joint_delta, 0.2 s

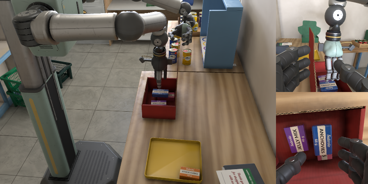R joints 95 9 -108 90 -68 5 83, 505 26 916, 0 7 -100, 2 100 7, 54, tips 0 -36 145, 23 35 147, 0 35 147, -23 35 147. L joints 77 41 -97 52 -53 92 108, 589 186 1065, -23 -97 1, -97 23 -1, 39, tips 0 29 145, 23 -28 146, 0 -28 147, -23 -28 147. Torso joints 778. Base. Camera 573 -1073 1642, -13 80 -58, 99 13 -5

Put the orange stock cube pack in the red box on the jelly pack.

R517565501553482501490520t500488500i500511500m500511500r500511500 L500500502501498498500501t500500500i500500500m500500500r500500500 B500500500
